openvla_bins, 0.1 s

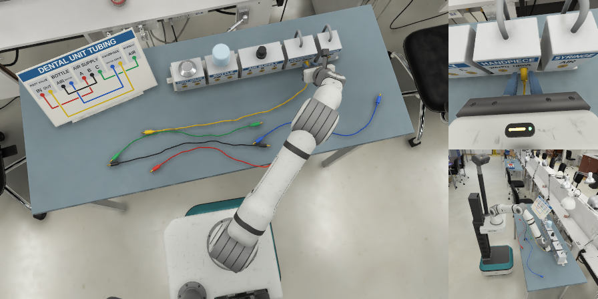R 329 -326 1407, -16 -48 86, 97 -22 6, 23. Base. Camera 1367, 0 -22 -98

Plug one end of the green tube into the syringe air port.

122 138 120 128 130 135 69 128 128 128
